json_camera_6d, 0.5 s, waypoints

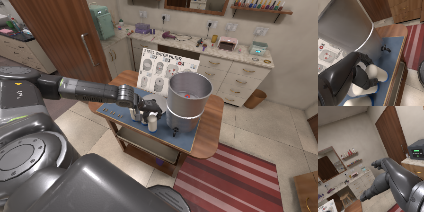R 492 93 64, -15 -52 84, 92 -38 -7, 96, tips 15 -12 123, 21 106 124, 4 106 125, -13 107 122, -28 104 102. L -36 69 643, -2 66 75, -91 30 -29, 42, tips 15 -18 124, 24 -75 125, 6 -75 125, -10 -40 62, -21 -40 55. Base. Head 30 48. Camera 1472, 2 -66 -75
{"right": {"position": [0.492, 0.093, 0.064], "rotation": [-0.355, -0.767, -0.535, 0.923, -0.380, -0.068], "gripper": 0.096, "thumb": [0.015, -0.012, 0.123], "index": [0.021, 0.106, 0.124], "middle": [0.004, 0.106, 0.125], "ring": [-0.013, 0.107, 0.122], "little": [-0.028, 0.104, 0.102]}, "left": {"position": [-0.036, 0.069, 0.643], "rotation": [0.420, 0.687, -0.593, -0.907, 0.304, -0.291], "gripper": 0.042, "thumb": [0.015, -0.018, 0.124], "index": [0.024, -0.075, 0.125], "middle": [0.006, -0.075, 0.125], "ring": [-0.010, -0.040, 0.062], "little": [-0.021, -0.040, 0.055]}, "base": [0.000, 0.000, 0.000], "head": [0.522, 0.839]}

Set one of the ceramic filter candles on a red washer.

{"right": {"position": [0.492, 0.092, 0.064], "rotation": [-0.356, -0.766, -0.534, 0.922, -0.380, -0.070], "gripper": 0.096, "thumb": [0.015, -0.012, 0.123], "index": [0.021, 0.106, 0.124], "middle": [0.004, 0.106, 0.125], "ring": [-0.013, 0.107, 0.122], "little": [-0.028, 0.104, 0.102]}, "left": {"position": [-0.035, 0.056, 0.629], "rotation": [0.420, 0.687, -0.593, -0.907, 0.303, -0.291], "gripper": 0.027, "thumb": [0.016, -0.039, 0.120], "index": [0.023, -0.064, 0.123], "middle": [0.006, -0.064, 0.122], "ring": [-0.010, -0.041, 0.057], "little": [-0.021, -0.040, 0.052]}, "base": [0.000, 0.000, 0.000], "head": [0.521, 0.839]}
